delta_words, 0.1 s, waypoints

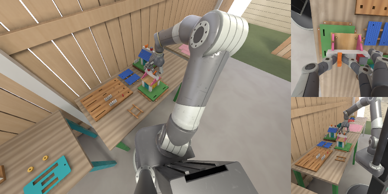R 82 586 626, -5 100 5, -70 -7 71, 13, tips 0 -20 175, 30 95 176, 0 16 178, -30 95 176. Base. Camera 813, 0 84 54, 100 0 0

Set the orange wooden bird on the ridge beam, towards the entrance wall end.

R down 1 open 15t500493501i500518490m500508500r500520489 B500500500
